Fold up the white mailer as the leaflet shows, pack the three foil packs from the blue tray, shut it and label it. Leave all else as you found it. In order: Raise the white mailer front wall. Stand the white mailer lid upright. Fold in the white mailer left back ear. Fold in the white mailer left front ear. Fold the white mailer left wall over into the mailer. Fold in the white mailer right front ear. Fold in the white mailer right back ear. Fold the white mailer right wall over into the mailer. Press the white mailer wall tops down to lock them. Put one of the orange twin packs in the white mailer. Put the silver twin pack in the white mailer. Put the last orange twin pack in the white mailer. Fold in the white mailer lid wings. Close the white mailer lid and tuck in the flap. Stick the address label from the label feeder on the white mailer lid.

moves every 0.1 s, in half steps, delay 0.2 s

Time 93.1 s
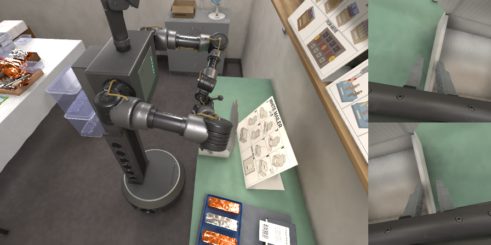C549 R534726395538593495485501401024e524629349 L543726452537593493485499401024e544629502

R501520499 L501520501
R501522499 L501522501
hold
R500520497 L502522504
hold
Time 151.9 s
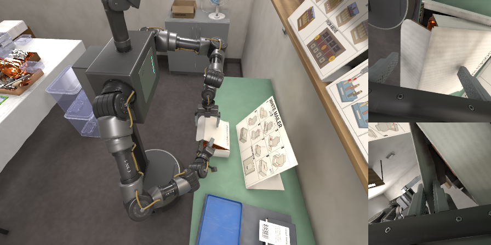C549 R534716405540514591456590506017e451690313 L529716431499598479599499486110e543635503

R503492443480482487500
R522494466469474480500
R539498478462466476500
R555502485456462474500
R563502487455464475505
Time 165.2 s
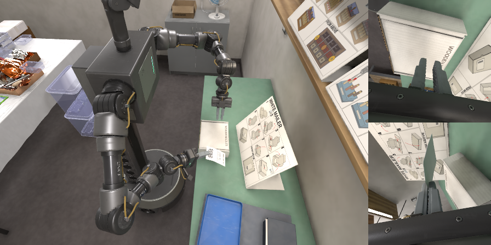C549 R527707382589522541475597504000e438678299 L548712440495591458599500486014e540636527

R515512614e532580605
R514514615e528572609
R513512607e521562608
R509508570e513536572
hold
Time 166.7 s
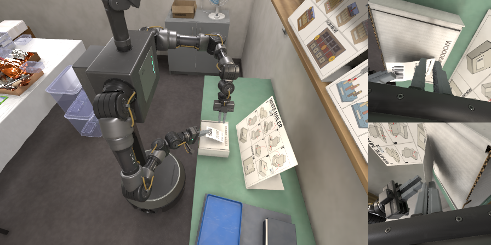C549 R530717420588522541474597504000e444704333 L551713433497596471599499487014e543633511

R494518503 L488536451
L488538457
L490536469
L495532485
L497528494500500500500
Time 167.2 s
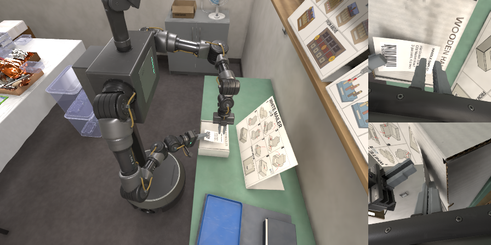C549 R528723420588522542474597503000e443705333 L549721419500598482599497487014e542634489

L499522499
L500514500
hold
hold
R500498500500500500514
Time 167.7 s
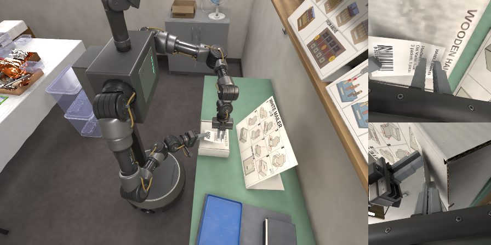C549 R529723419588522542474597503000e443705333 L548726417500598482599497487014e541638486

R499496501
R499494501
hold
R497496500
R494498500
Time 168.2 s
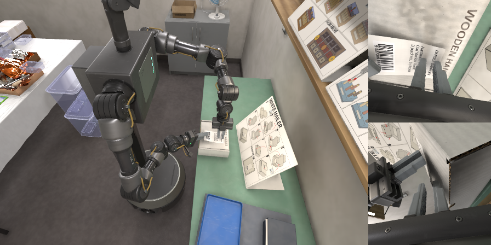C549 R529722419588522542474597503014e443705333 L548726417500598482599497487014e541638486

R486496501
R473494503
R463494505
R462492498500500500511 L497508500
R466486463 L490498502
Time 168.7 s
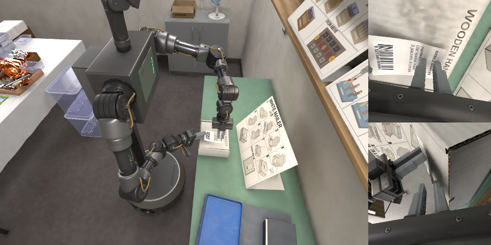C549 R525721420588522542474597503014e440705333 L548726417501598482599497487014e541638486

R472480423500500500522e479458425 L479490502
R478478399e484440402 L462488503
R481478396501500499516e484432402 L448494504
R487478396e484426404 L456510506
R491480397500500500515e487418410 L479520505
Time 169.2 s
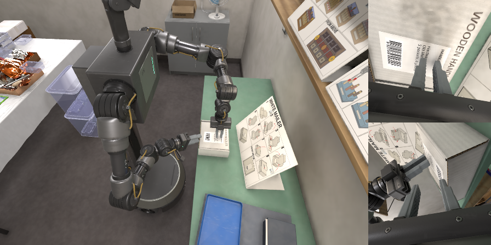C549 R518718411588522542474597503036e434698321 L546725417501598482599497487014e542638487

R499482397e490414416 L497518503
R505482396500500500516e494410424 L500508500
R512484395e497410432 L493498502
R515486400e499414442 L482488502
R511492434 L461486505
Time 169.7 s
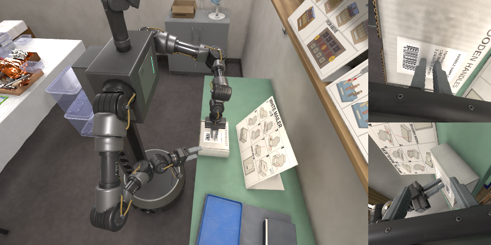C549 R515712382588522542474597503079e430678299 L539727418501598482599497487014e541640488

R504496474 L447494508
L456512506
L479522505
L494520500
L500510500
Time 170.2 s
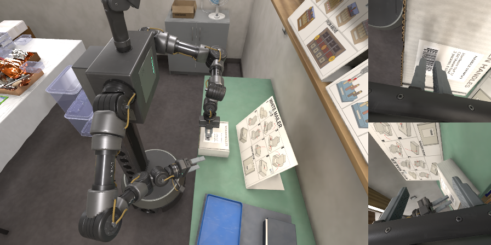C549 R517710368588522542474597503080e430666291 L530726419501598482599497487014e541641489

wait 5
R503500500
hold
hold
hold
L500484500499500501503
L500458503499500501521
L506438514493500502500e513458536
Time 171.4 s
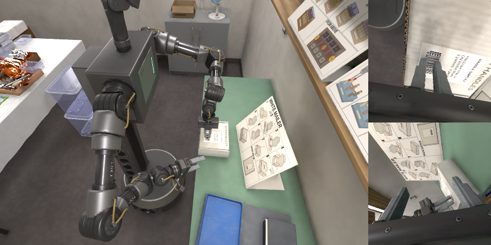C549 R517710368588522542474597503080e430666291 L529727419501598482599497487014e541642488

L507440531486502503528e513462569
L514442559483500504500
L518446581485500505519
L521452595485500505500
L522460601485502505513
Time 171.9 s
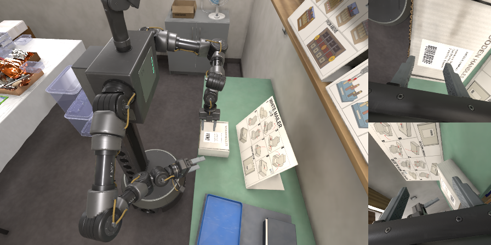C549 R517710368588522542474597503080e430666291 L531714425499597475599498487053e543634501

L525466604487502505500
L523470599489500503500
L516482566
L505492527
hold
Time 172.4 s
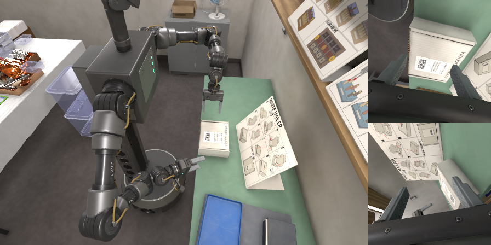C549 R517710368588522542474597503080e430666291 L537704450495593464599500487080e538630535

hold
hold
hold
hold
hold
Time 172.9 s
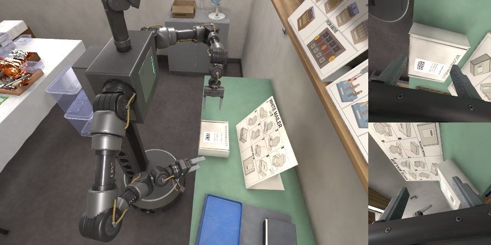C549 R517711368588522542474597503080e430666291 L538703453495593463599500487080e536630539

L500500500
hold
hold
hold
hold
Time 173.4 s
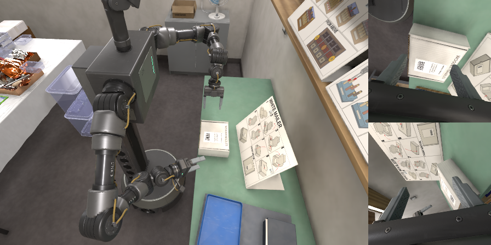C549 R517711368588522542474597503080e430666291 L538703454495593463599500487080e536630539

hold
hold
hold
hold
hold
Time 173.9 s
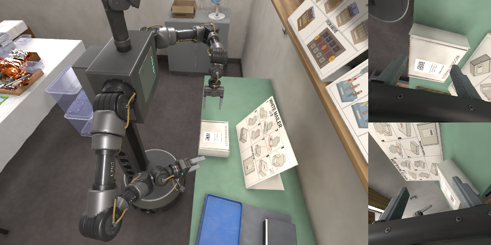C549 R517711368588522542474597503080e430666291 L538703454495593463599500487080e536630539

hold
hold
hold
hold
hold
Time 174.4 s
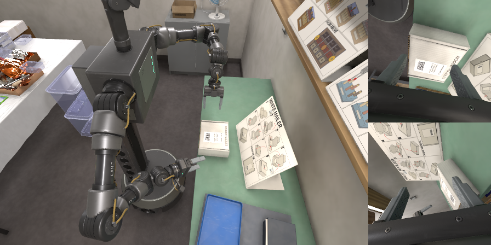C549 R517711368588522542474597503080e430666291 L538703454495593463599500487080e536630539

done
